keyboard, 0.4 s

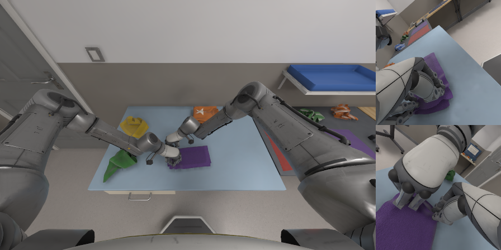R -92 703 416, -1 100 -5, -100 -1 -9, 1, tips 17 39 135, 25 56 136, 7 57 136, -11 51 131. L -80 704 322, -1 100 -5, -99 -2 -11, 0, tips 17 -39 134, 24 -47 133, 7 -56 136, -11 -52 132. Base. Head 0 48. Camera 1498, 0 75 67, 100 0 0

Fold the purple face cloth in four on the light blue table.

R> d4 r18 j1 x1 L> d4 r19 j1 thumb 0 -1 1
